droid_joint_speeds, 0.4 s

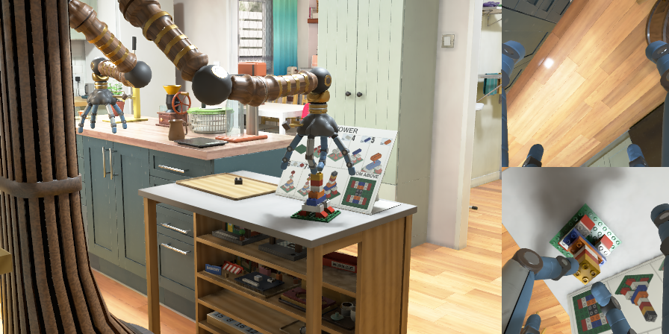R joints 79 47 -83 88 46 -94 -19, 602 -556 159, 0 0 -100, 92 40 0, 31, tips 0 -26 176, 116 0 177, 0 25 176, -116 0 177. L joints -3 47 86 97 -48 -98 1, 454 674 188, 0 0 -100, 0 -100 0, 195, tips 0 110 179, 110 0 179, 0 -110 179, -110 0 179. Torso joints 567. Base. Camera -770 -1884 529, 62 76 -19, 77 -64 0

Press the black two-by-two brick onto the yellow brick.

[-0.06, -0.05, -0.02, 0.40, -0.02, -0.25, 0.25, 0.79, 0.000, -0.008, 0.004, 0.054, 0.000, -0.037, 0.000, 0.009, 0.005, -0.053, 0.000, -0.034, 0.00, 0.00, 0.00, 0.00, 0.00, 0.00, 0.00, 0.00, 0.000, 0.000, 0.000, 0.000, 0.000, 0.000, 0.000, 0.000, 0.000, 0.000, 0.000, 0.000, -0.001, 0.000, 0.000, 0.000]
